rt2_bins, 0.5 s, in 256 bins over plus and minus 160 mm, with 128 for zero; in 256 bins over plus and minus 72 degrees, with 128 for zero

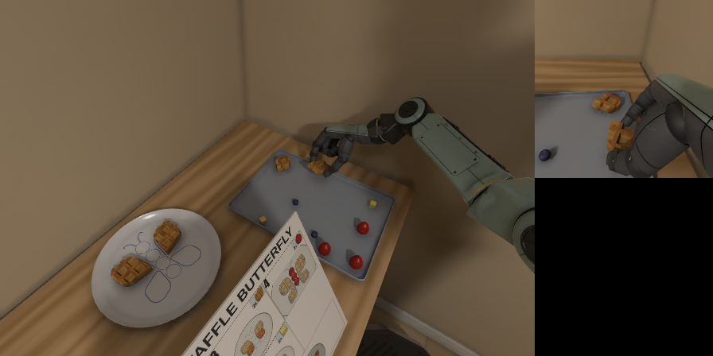R 591 -27 60, 1 48 -88, 100 -2 0, 25, tips 19 26 149, 19 87 150, 8 53 83, -13 49 74. Base. Camera 217 390 593, 57 -36 -74, -52 -85 2

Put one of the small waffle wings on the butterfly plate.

0 123 212 150 129 128 143 234 128 128 128 128 128 128 128 128 125 128 129 126 128 128 128
